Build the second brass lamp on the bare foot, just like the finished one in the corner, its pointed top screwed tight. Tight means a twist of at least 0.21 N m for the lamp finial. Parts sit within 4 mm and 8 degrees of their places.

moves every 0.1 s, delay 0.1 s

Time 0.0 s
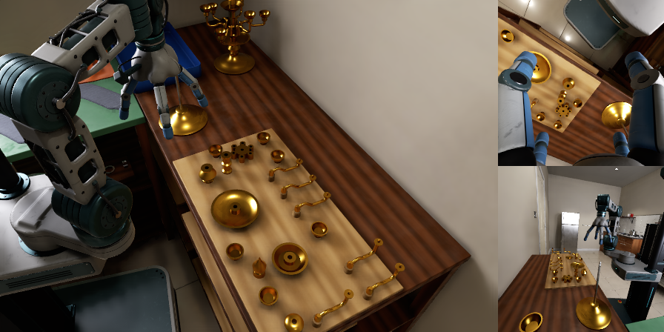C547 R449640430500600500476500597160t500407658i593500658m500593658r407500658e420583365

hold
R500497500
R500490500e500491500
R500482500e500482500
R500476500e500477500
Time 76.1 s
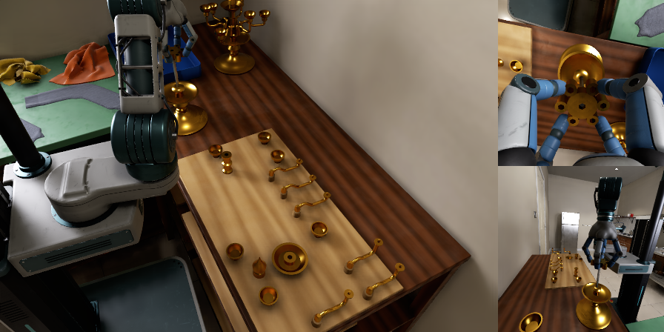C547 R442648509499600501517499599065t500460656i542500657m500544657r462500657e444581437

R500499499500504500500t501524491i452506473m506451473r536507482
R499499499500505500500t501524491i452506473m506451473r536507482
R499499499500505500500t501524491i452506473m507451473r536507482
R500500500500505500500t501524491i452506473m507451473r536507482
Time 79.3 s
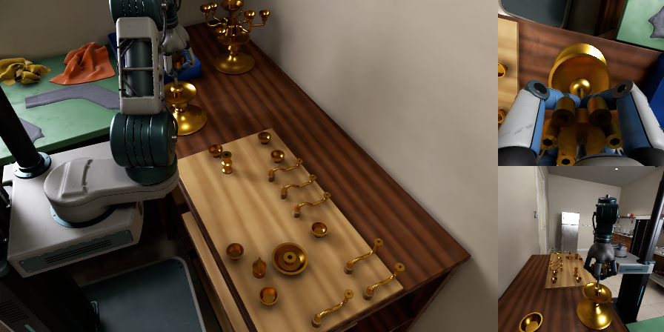C547 R441669510499600501512499599005t500487647i514500647m500511647r491500645e444585440

R503509499i478500487m500481487
Rt500506497i478500486m500481486
hold
hold
R501499501500500500500m499481486
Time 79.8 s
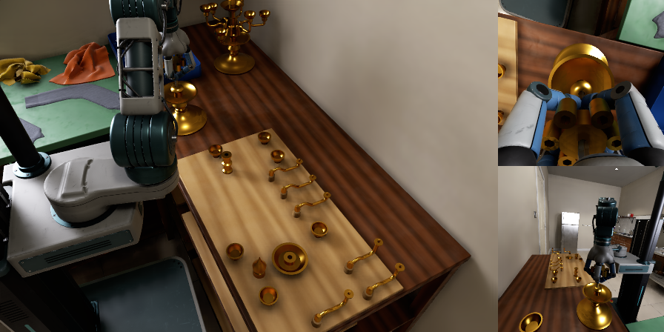C547 R441670510499600501511499599004t500487647i514500648m500511647r492500646e444585440

Rt500506498m499481486
Ri478501485m499481485r519501486
Ri478501485m499481485r519501486
R500499500500500500500i478501485m499480485r519501486
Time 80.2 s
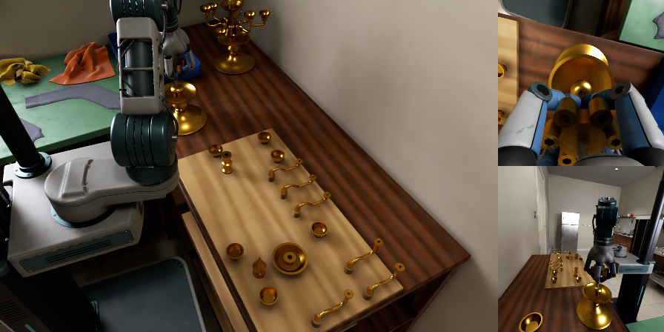C547 R441670510500600500511500599004t500487648i514500649m500511647r492500646e444585440

Ri478501485m499480485r519501486
Ri478501485m499480485r519501486
Ri478501485m499480485r519501486
R501500500t500505497i480501487m499482486r517501488
Rt500502499i491501495m499491495r508501495
Rt500499500i501500500m500501500r499500500
Rt500498500i502500500m500502500r497500500
Rt500496500i504500500m500504500r496500500
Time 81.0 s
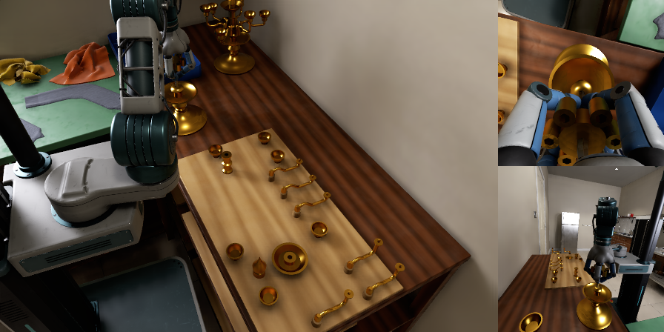C547 R441670510500600500511500599007t500486649i516500650m500512648r490500647e444585440

R500500500t500482505i517500504m500518505r480500506
Rt500464507i538500506m500539507r458500509
Rt500468507i544500506m500546507r451500508
Ri540500502m500542502r455500503
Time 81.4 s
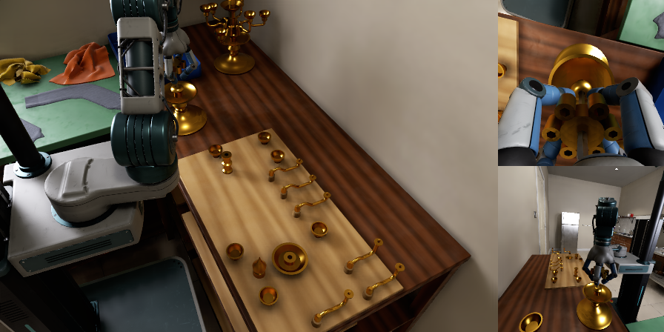C547 R441670510500600500511500599058t500461655i539500655m500538655r464500654e444585440

Rt500492502i522500500m500526500r478500501
Rt500497501i499500501m500500501r501500501
R499503499i488500501m500488501r512500501
R497507499501501500500t500499500i487500501m500486501r512500501
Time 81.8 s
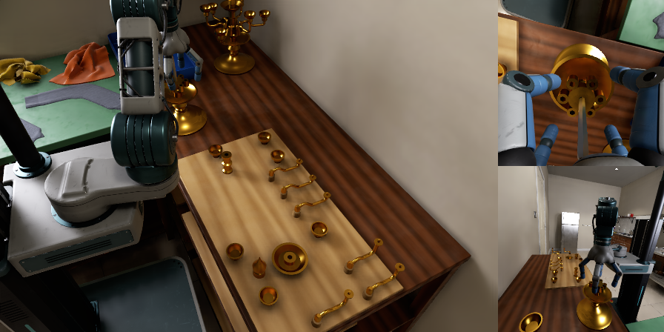C547 R441670510499600500511500599099t500447658i564500657m500565657r437500657e444585440

R497506499
R499503499
hold
Rm500499500
